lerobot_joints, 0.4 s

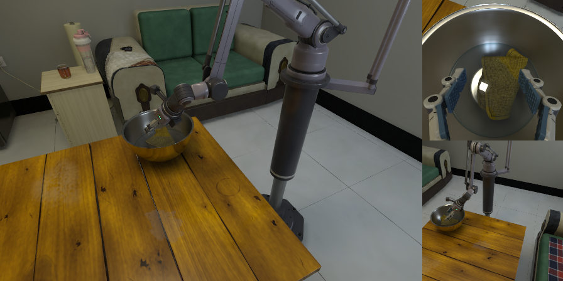R joints 45 60 163 -39 75 -107, 261 -470 744, -25 -61 -75, -92 38 -1, 77. Camera 888 -43 1227, -76 -27 -60, -33 94 -1
{"j1.pos": 45.4, "j2.pos": 60.0, "j3.pos": 162.6, "j4.pos": -39.1, "j5.pos": 74.7, "j6.pos": -107.3, "grip.pos": 73}

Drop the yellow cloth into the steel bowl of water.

{"j1.pos": 45.5, "j2.pos": 45.1, "j3.pos": 151.9, "j4.pos": -38.9, "j5.pos": 74.7, "j6.pos": -107.5, "grip.pos": 83}
